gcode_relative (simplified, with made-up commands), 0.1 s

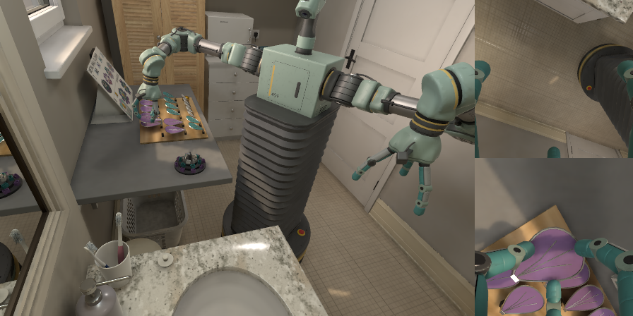R 448 -455 118, 15 -8 -98, -3 -100 8, 52, tips 0 -32 146, 30 17 146, -31 17 146. L 373 476 276, 0 0 -100, 40 -91 0, 142, tips 0 82 147, 71 -41 147, -71 -41 147. Base. Camera 985 470 645, -65 -50 -58, -65 75 9

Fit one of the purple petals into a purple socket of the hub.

T1 G91 G1 X8.9 Y21.2 Z5.3 A-0.2 B0.0 C0.3 S37.5
T2 G91 G1 X-0.2 Y-0.3 Z0.2
